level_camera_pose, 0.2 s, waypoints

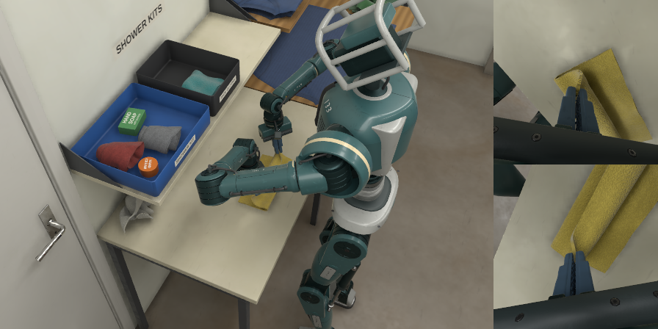R 104 1392 1276, 14 98 -12, -93 9 -35, 3. L 21 1396 1088, 18 98 -5, -39 12 91, 4. Base. Camera 2255, -1 76 65, 100 1 0
R526848569514598488407509465003 L505849522518598495461512591004 B500500500

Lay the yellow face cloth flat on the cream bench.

R523851570518597486407512465004 L503852523522597494462515591004
